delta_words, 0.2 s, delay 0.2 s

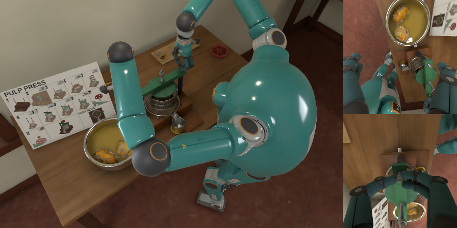R 62 833 824, -1 100 -1, 60 0 -80, 9, tips 0 -16 131, 12 10 130, -12 11 130. L -133 727 530, 0 100 0, -38 0 93, 126, tips 0 88 137, 12 -87 139, -12 -87 139. Base. Camera 1104, 2 83 56, 100 -2 0

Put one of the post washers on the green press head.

R down 2 close 9t500505497i500497499m500497499 L right 0t500499501i500501500m500501500 B500500500
